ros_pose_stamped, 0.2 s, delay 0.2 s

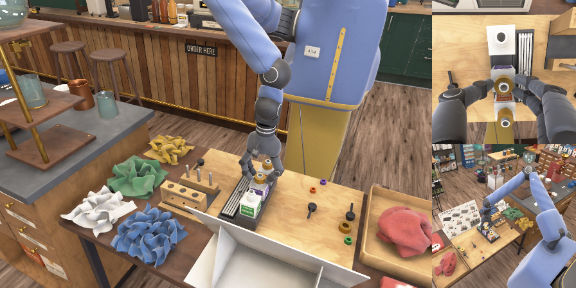R 719 -63 139, 0 -2 -100, -8 -100 2, 39, tips 0 -32 177, 15 30 178, -15 30 178. Base. Camera 1486 165 803, -74 -38 -56, -45 89 -1
pose: {position: {x: 0.7193, y: -0.0634, z: 0.1387}, orientation: {x: 0.999, y: -0.041, z: 0.003, w: 0.009}}
gripper: {position: 0.0391}
thumb: {thumb_x: 0.0000, thumb_y: -0.0316, thumb_z: 0.1766}
index: {index_x: 0.0152, index_y: 0.0300, index_z: 0.1782}
middle: {middle_x: -0.0152, middle_y: 0.0298, middle_z: 0.1785}
base: {forward: 0.0000, left: 0.0000, turn_left: 0.000}

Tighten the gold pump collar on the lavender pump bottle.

pose: {position: {x: 0.7178, y: -0.0619, z: 0.1386}, orientation: {x: 0.935, y: 0.354, z: 0.005, w: 0.007}}
gripper: {position: 0.0375}
thumb: {thumb_x: 0.0000, thumb_y: -0.0306, thumb_z: 0.1766}
index: {index_x: 0.0152, index_y: 0.0293, index_z: 0.1781}
middle: {middle_x: -0.0152, middle_y: 0.0278, middle_z: 0.1785}
base: {forward: 0.0000, left: 0.0001, turn_left: 0.000}
